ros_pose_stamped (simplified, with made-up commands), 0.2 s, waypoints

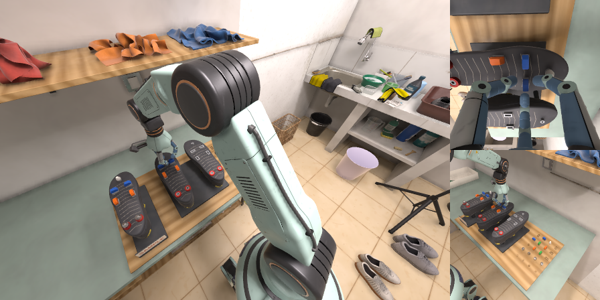R 516 120 198, -1 2 -100, 86 -51 -2, 31, tips 0 -24 146, 21 12 146, -21 11 146. Base. Camera 34 163 714, 53 -40 -75, -60 -80 0
pose: {position: {x: 0.5158, y: 0.1205, z: 0.1979}, orientation: {x: -0.869, y: -0.495, z: 0.000, w: 0.011}}
gripper: {position: 0.0312}
thumb: {thumb_x: 0.0000, thumb_y: -0.0237, thumb_z: 0.1464}
index: {index_x: 0.0206, index_y: 0.0117, index_z: 0.1460}
middle: {middle_x: -0.0205, middle_y: 0.0114, middle_z: 0.1462}
base: {forward: 0.0000, left: 0.0000, turn_left: 0.000}

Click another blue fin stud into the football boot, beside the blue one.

pose: {position: {x: 0.5156, y: 0.1311, z: 0.1947}, orientation: {x: -0.869, y: -0.495, z: 0.002, w: 0.005}}
gripper: {position: 0.0314}
thumb: {thumb_x: 0.0000, thumb_y: -0.0234, thumb_z: 0.1457}
index: {index_x: 0.0204, index_y: 0.0117, index_z: 0.1458}
middle: {middle_x: -0.0200, middle_y: 0.0119, middle_z: 0.1457}
base: {forward: 0.0000, left: 0.0001, turn_left: 0.000}
